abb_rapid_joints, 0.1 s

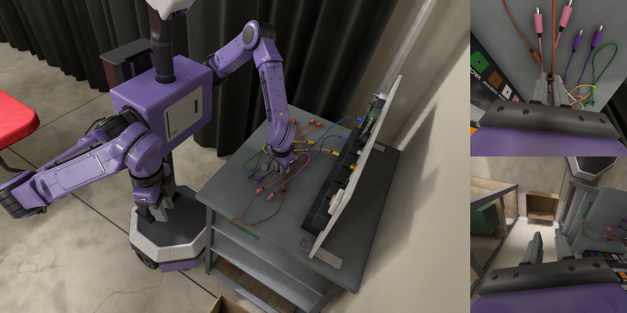R joints 136 84 82 117 -11 -145 73, 381 -359 1074, 14 6 -99, -39 92 0, 27. L joints 143 -1 31 98 -21 -70 142, 497 114 890, 8 28 -96, -95 30 1, 13. Torso joints 646. Base. Camera 700 -607 1674, -34 61 -72, 82 56 8
T_ROB_R: MoveAbsJ [135.6,83.6,81.7,117.2,-11.5,-145.0,73.1], vmax, fine, tool0;
T_ROB_R: g_MoveTo 26.9;
T_ROB_L: MoveAbsJ [143.4,-0.9,30.6,98.4,-20.6,-69.8,142.2], vmax, fine, tool0;
T_ROB_L: g_MoveTo 12.5;
Set_torso [646.1];
Set_base [0.0,0.0,0.0];

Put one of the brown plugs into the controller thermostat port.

T_ROB_R: MoveAbsJ [135.6,83.8,81.7,117.3,-11.5,-145.1,73.0], vmax, fine, tool0;
T_ROB_L: MoveAbsJ [141.8,10.0,33.2,104.1,-41.9,-60.9,115.9], vmax, fine, tool0;
T_ROB_L: g_MoveTo 0.4;
Set_base [-0.1,0.0,0.0];
